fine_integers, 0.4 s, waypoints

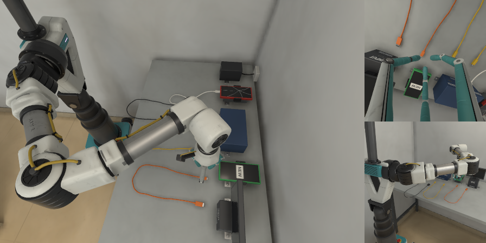R 615 -431 89, 0 0 -100, 26 96 1, 32, tips 0 -23 199, 19 11 200, -19 11 199. Base. Camera 553 -659 781, -1 54 -84, 100 -3 -3
61475,-43127,8882,4161,31098,80,3203,0,-2254,19934,1897,1150,19997,-1947,1131,19946,0,0,0

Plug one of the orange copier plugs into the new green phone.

61225,-43617,781,3908,31251,-53,3200,0,-2259,19931,1903,1164,19992,-1965,1135,19916,5,9,-3
